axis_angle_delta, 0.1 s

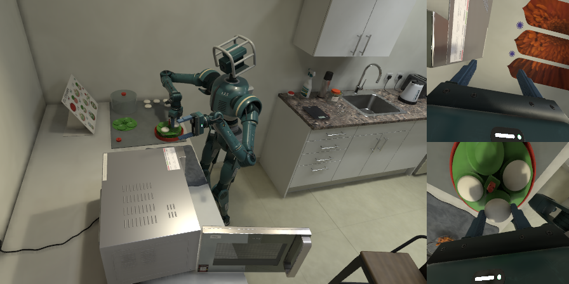R 332 -166 1009, 0 0 -100, -88 -48 0, 54. L 560 291 1309, 100 -2 -9, 9 -2 100, 88. Base. Camera 1120 1242 2056, -51 -63 -59, -82 56 11

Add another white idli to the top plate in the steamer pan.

right position: 0.0 0.0 -2.3; rotation: -0.31 0.93 0.19 0.1; gripper: 4.9
left position: 0.0 0.0 0.0
base: 0.0 0.0 0.0
